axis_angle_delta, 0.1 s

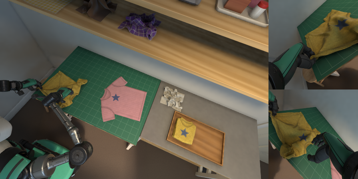R 542 -115 108, -1 0 -100, 95 32 -1, 47, tips 15 17 124, 21 79 126, 4 79 125, -13 79 122, -27 81 109. L 532 148 26, 4 -9 -100, -99 13 -5, 0, tips 16 -46 121, 21 -58 126, 4 -56 124, -13 -52 122, -28 -54 109. Base. Camera 325 -625 1007, 48 9 -87, 39 -91 12

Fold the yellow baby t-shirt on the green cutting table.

right position: 0.0 0.3 -0.6; rotation: -0.02 -0.01 -1.00 1.9; gripper: 4.1; thumb: 0.0 0.8 -0.1; index: 0.0 -0.5 -0.1; middle: 0.0 -0.3 -0.1; ring: 0.0 -0.1 0.0; little: 0.0 -0.1 0.0
left position: -0.2 -0.1 0.0; rotation: 0.39 -0.63 0.67 0.8; gripper: 1.3; thumb: -0.1 1.4 0.4; index: 0.1 -0.3 0.0; middle: 0.0 -0.6 0.1; ring: 0.0 -0.8 0.0; little: 0.0 -0.9 0.0
base: 0.0 0.0 0.0
